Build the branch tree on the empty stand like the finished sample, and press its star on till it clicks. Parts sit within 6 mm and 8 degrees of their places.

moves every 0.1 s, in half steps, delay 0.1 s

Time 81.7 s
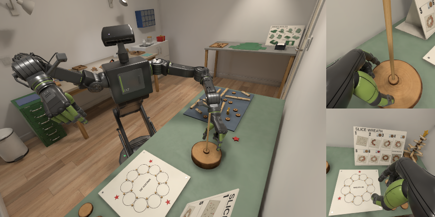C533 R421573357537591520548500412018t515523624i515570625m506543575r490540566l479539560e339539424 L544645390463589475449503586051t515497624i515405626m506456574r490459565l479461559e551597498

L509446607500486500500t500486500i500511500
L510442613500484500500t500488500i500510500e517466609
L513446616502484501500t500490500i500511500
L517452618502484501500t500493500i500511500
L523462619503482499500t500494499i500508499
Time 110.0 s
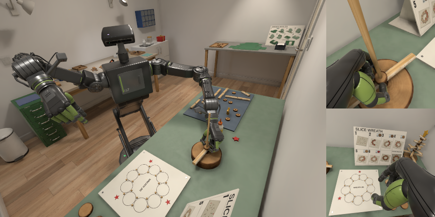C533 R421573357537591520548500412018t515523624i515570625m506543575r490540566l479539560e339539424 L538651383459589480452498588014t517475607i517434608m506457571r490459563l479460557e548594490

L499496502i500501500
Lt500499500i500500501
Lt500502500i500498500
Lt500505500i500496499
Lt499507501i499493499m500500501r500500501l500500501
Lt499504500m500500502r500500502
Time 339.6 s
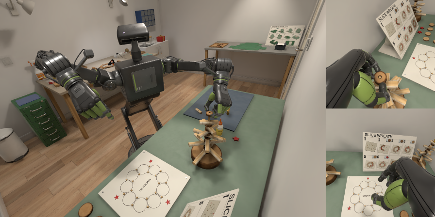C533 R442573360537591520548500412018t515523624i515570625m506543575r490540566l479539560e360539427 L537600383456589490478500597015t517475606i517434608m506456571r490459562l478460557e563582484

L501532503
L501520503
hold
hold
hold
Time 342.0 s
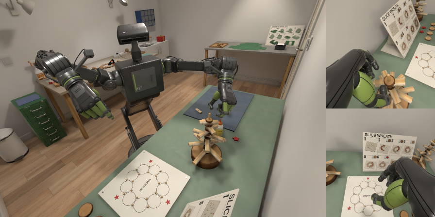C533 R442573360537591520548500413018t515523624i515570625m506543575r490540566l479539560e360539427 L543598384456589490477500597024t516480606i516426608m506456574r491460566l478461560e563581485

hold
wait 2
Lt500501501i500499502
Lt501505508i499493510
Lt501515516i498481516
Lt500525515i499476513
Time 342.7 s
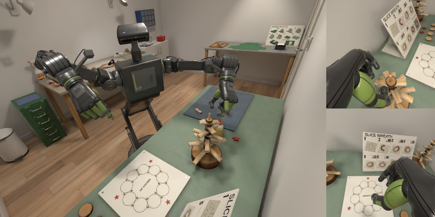C533 R442573360537591520548500412018t515523624i515570625m506543575r490540566l479539560e360539427 L543597385456589490478500597030t517484612i515420616m506456574r491460566l478461560e563580485

Lt498524507i500482505
Lt499515501i501492500
Lt499506500i501495499
Lt499503499i500496499
hold
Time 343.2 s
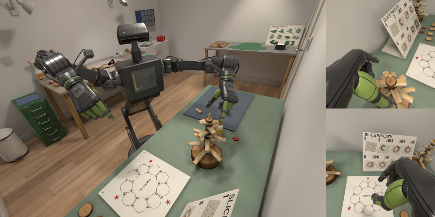C533 R442573360537591520548500412018t515523624i515570625m506543575r490540566l479539560e360539427 L543597385456589490478500597070t516511623i515395624m506456574r491460566l478461560e563580485

hold
L510498516500504500500t500485502i500512502
L522498531500510500500t500484502
L536502556500522500500i500513500
L546506582500532500500i500511500
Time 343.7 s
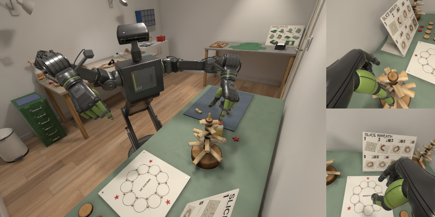C533 R442573360537591520548500413018t515523624i515570625m506543575r490540566l479539560e360539427 L546597389455589492483500599053t515499625i515406626m506456574r491460566l478461560e565581487

L550514601498538499500i500512500
L544524612498544499500t500498498i500513500
L533536617501546498500t500492499i500512500
L518546615501546498500t500490500i500510500e522526567
L505552606500544500500t500489500i500505500
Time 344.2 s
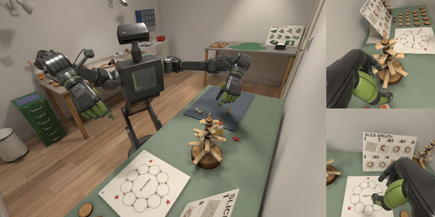C533 R442573360537591520548500413018t515523624i515570625m506543575r490540566l479539560e360539427 L557604417457590508520501598034t515490624i515425625m506456574r491460566l478461560e572588503

L496556601500540500500t500490500i500503500
L490562600500540500500t500501500i500502500
L485566605500542500500t500493499i501511498m500500499r500500499l501499499
L483568605500542500500t500496500i500501500m500501500r499500500l501500500
L483568605500542500500t500495500m500500501
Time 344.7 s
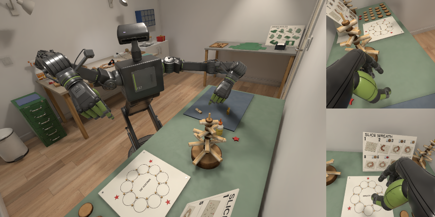C533 R442573360537591520548500413018t515523624i515570625m506543575r490540566l479539560e360539427 L555620445463590522555502584019t515480624i516435625m506456574r490460565l479461559e576596522

L482568607500542500500m500500501r500500501e498510566
L484570608500542500500e496502565
L483568605500542500500e494500562
L483566601500540500500
L483564579501532503500
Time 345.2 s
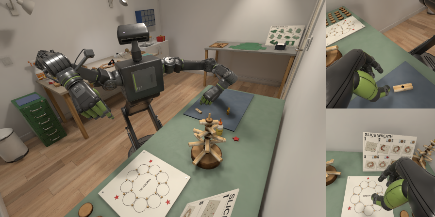C533 R442573360537591520548500413018t515523624i515570625m506543575r490540566l479539560e360539427 L551639474475591534582502557019t515477624i516430626m506456574r490460566l479461560e575599540

L484562555501522503500
L486552527500512500500
L488540510
L493522501
hold
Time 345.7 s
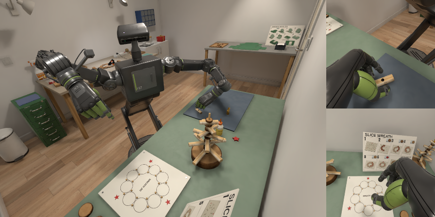C533 R442573360537591520548500412018t515523624i515570625m506543575r490540566l479539560e360539427 L548653484479590537589503545019t515477624i516430626m506456574r490460566l479461560e573600546

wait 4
L499498497
hold
hold
L499498502
hold
L497500501
L495508497500502500500
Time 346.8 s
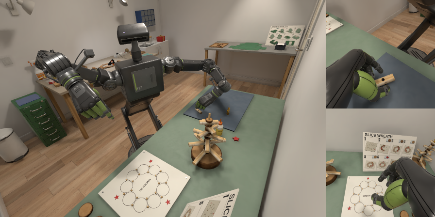C533 R442573360537591520548500412018t515523624i515570625m506543575r490540566l479539560e360539427 L548653483479591537589503545019t515477624i516430626m506456574r490460566l479461560e573601546

L491518495
L491524495
L493526496
L496522500
L499516502
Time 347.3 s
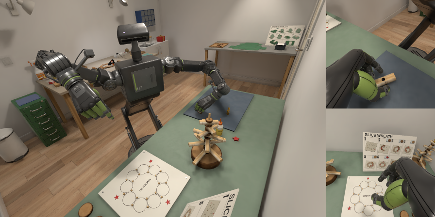C533 R442573360537591520548500412018t515523624i515570625m506543575r490540566l479539560e360539427 L546658482479590537590503544019t515477624i516430626m506456574r490460566l479461560e573603544

L500508500
hold
L499502502
Lt498499500
Lt498495500i499505500
hold
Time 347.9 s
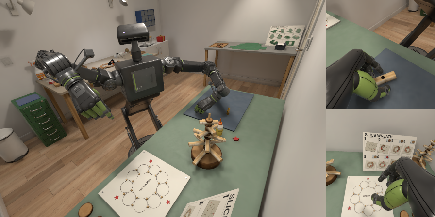C533 R442573360537591520548500412018t515523624i515570625m506543575r490540566l479539560e360539427 L547660482480591537590502544018t516477624i515430626m506456574r490460566l479461560e573604544

Lt499495500i500506500
Lt499494500i501506500
Lt499494500i501506500
Lt498493500i500506500
Lt498492499i500506500
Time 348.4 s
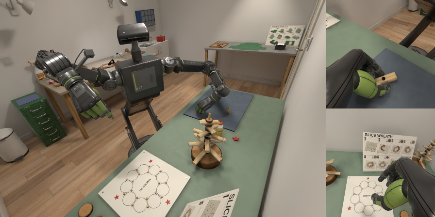C533 R442573360537591520548500412018t515523624i515570625m506543575r490540566l479539560e360539427 L547660482480591537590502544010t517473625i516440626m506456574r490460566l479461560e573604544

Lt498495498i500502499
Lt499491498i501506498m500500499r500500499l500500499
Lt499489497i502508497m500500497r500500497l500500497
hold
Lm500500497r500500497l501500497
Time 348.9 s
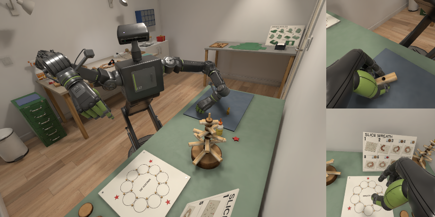C533 R442573360537591520548500412018t515523624i515570625m506543575r490540566l479539560e360539427 L547660482480591537590502544008t517472625i516442626m506456572r490460564l479461558e573604544

Lm500500497r500500497l501499497
Lm500500497r500500497
hold
L497500501m500500497r500499498l500499498
L497486501
L496468498499498502500m500500497r499499498
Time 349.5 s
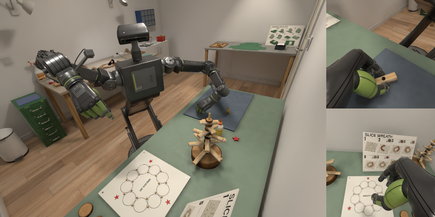C533 R442573360537591520548500412018t515523624i515570625m506543575r490540566l479539560e360539427 L547660482480591537590502544008t517472625i517441626m506456568r491460560l479460554e573604544

L499448488500488500500t500492498i500507498m500499498r499499499l500499499
L499436475500478500500t501494499i500506498
L500432460500464500500m500500501r500499501l500500501
L501432445500452500500m500501502
L500428433500444500500m500501502l500501502
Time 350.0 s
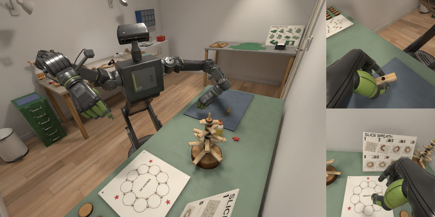C533 R442573360537591520548500412018t515523624i515570625m506543575r490540566l479539560e360539427 L546647476474591533582502558008t516472625i516441626m506455565r490459559l478459553e574600545

L498424425500438500500e504476502
L498424420500434500500
L498424419499432502500
L498428416497432501500t502492498i501507498r500500501l501500500
L496434411498432499500
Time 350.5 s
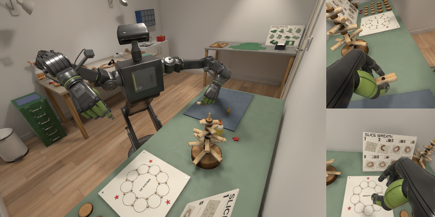C533 R442573360537591520548500412018t515523624i515570625m506543575r490540566l479539560e361539427 L546628455460590514537502593008t516472625i516441626m506456567r490458560l478460555e575595544

L495438408500432500500t501491498i501508498m500500499r500500499l501500499
L494440405500434500500t500491498i501509497m500499499
L495442403499434497500m500499498r500500498l500499498
L494442405499432497500r500499498
L494442405498432499500
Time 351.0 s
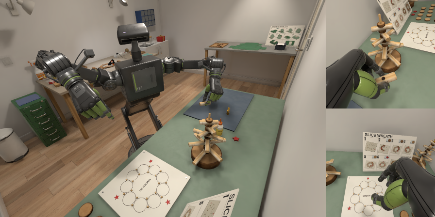C533 R442573360537591520548500412018t515523624i515570625m506543575r490540566l479539560e361539427 L545611429459591489476502597008t517471625i516441626m506456566r490458559l479459553e576592529

L493442402498430499500
L493442402499430497500e468452372
L492444404499432497500e455446372
L493450416501440498500e448450386
L495458430501450498500e444456402
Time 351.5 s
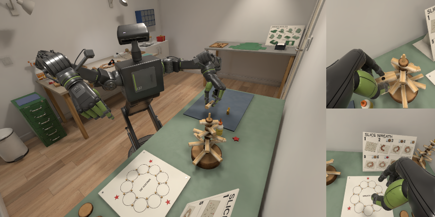C533 R442573360537591520548500412018t515523624i515570625m506543575r490540566l479539560e360539427 L544596402474590466424502565008t517471625i516441626m506455565r490457557l478459552e570582498

L497470452499464497500e456468433
L498482472498478499500
L501492489500490500500t500492498i501507498
Lt500494499i501505499m500500501r500501501
Lr500501502l500501501
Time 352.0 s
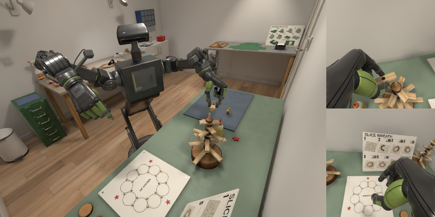C533 R442573360537591520548500412018t515523624i515570625m506543575r490540566l479539560e360539427 L544589389484591461409502541008t517471625i516441626m506455565r490457557l478459552e561575483

L501498503i501507498m500501502l500501502
L499498502
L493500496
L488500489
L483502485
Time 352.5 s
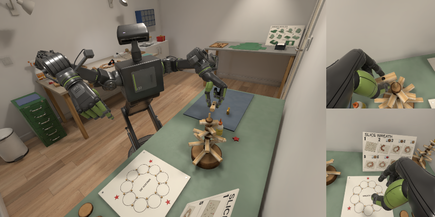C533 R442573360537591520548500412018t515523624i515570625m506543575r490540566l479539560e360539427 L543590389485591461409502541008t517471625i516441626m506456567r490458559l478460554e560575482

L481504484
L486506488
L490508493
L496510498
L500512500
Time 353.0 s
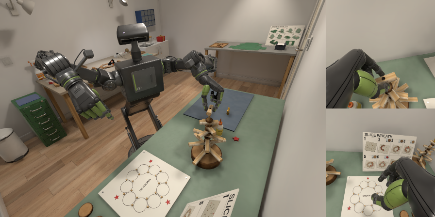C533 R442573360537591520548500412018t515523624i515570625m506543575r490540566l479539560e360539427 L539591384485591461409502541008t517471625i516441626m506456567r490458560l478460554e557575478

L501510503
L501508503
hold
hold
hold
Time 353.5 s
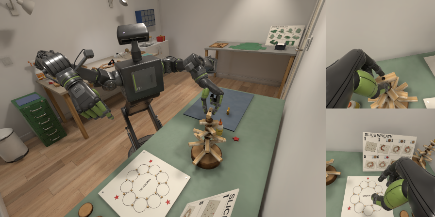C533 R442573360537591520548500413018t515523624i515570625m506543575r490540566l479539560e360539427 L539594384485591461409502541008t517471625i516441626m506456567r490458560l478460554e557577478

hold
hold
L502498505
L504498506
L502498505
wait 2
L501506503
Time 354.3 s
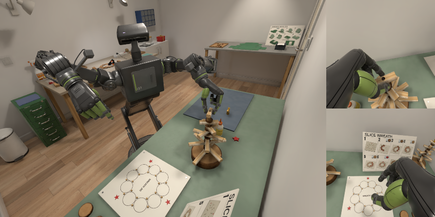C533 R442573360537591520548500412018t515523624i515570625m506543575r490540566l479539560e360539427 L539594384485591461409502541008t517472625i516441626m506456567r490458560l478460554e558577478

L501514503
L503522504
L503524504
L503524504
L500518504
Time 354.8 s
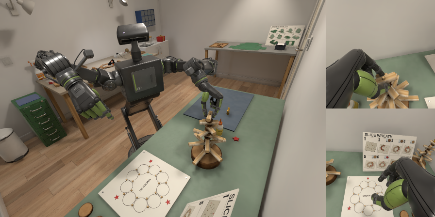C533 R442573360537591520548500412018t515523624i515570625m506543575r490540566l479539560e360539427 L539599384485591461409502541008t517472625i516441626m506456567r490458560l478460554e558580478

L500510504
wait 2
Lt500497499i501503499
Lt499500500i500501500
Lt500502500i500498500
L501500503t500504500i499496500
